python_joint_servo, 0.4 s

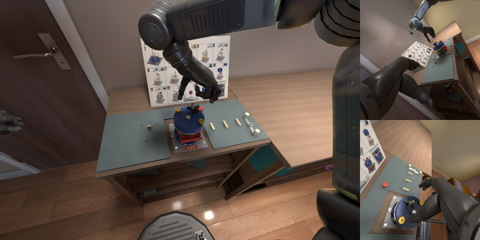R joints 141 14 -126 90 120 -107 159, 471 -155 188, 0 0 -100, -24 -97 0, 90, tips 16 -7 124, 24 98 126, 6 98 125, -10 40 66, -21 39 60. L joints 90 100 -72 109 153 -62 -68, 389 345 186, 21 -45 -87, -37 78 -50, 96, tips 15 12 123, 21 -106 124, 4 -106 125, -13 -107 122, -28 -104 102. Torso joints 183. Base. Head -13 40. Camera 156 -16 461, 63 -17 -76, -22 -97 4
right.servo_j([2.468, 0.246, -2.191, 1.568, 2.102, -1.871, 2.781])
right.gripper.move(0.090)
right.move_thumb(0.016, -0.007, 0.124)
right.move_index(0.024, 0.098, 0.126)
right.move_middle(0.006, 0.098, 0.125)
right.move_ring(-0.010, 0.040, 0.066)
right.move_little(-0.021, 0.039, 0.060)
left.servo_j([1.563, 1.739, -1.264, 1.895, 2.676, -1.080, -1.187])
left.gripper.move(0.096)
left.move_thumb(0.015, 0.012, 0.123)
left.move_index(0.021, -0.106, 0.124)
left.move_middle(0.004, -0.106, 0.125)
left.move_ring(-0.013, -0.107, 0.122)
left.move_little(-0.028, -0.104, 0.102)
torso.move(0.183)
base.move(0.000, 0.000, 0.000)
head.move(-0.227, 0.697)

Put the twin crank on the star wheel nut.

right.servo_j([2.562, 0.508, -2.237, 1.830, 1.796, -1.742, 2.392])
right.gripper.move(0.051)
right.move_thumb(0.015, 0.015, 0.124)
right.move_index(0.024, 0.079, 0.125)
right.move_middle(0.006, 0.079, 0.125)
left.servo_j([1.564, 1.739, -1.262, 1.896, 2.676, -1.081, -1.184])
head.move(-0.230, 0.697)
